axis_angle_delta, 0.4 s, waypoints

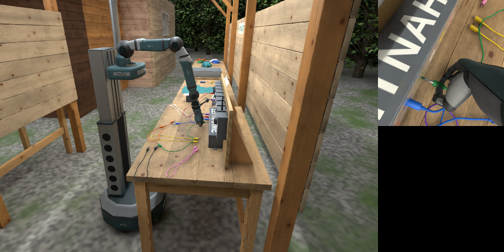R 589 39 869, 30 58 -75, -10 -77 -63, 3, tips 18 34 107, 18 57 108, 6 46 62. Base. Camera 622 -1512 1509, -8 92 -39, 100 9 1

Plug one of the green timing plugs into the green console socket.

position: 0.4 -0.3 0.5; rotation: 0.13 -0.75 -0.65 0.2; gripper: 0.0; thumb: 0.1 0.8 -0.4; index: 0.1 -0.8 -0.4; middle: 0.0 0.0 0.0
base: 0.0 0.0 0.0
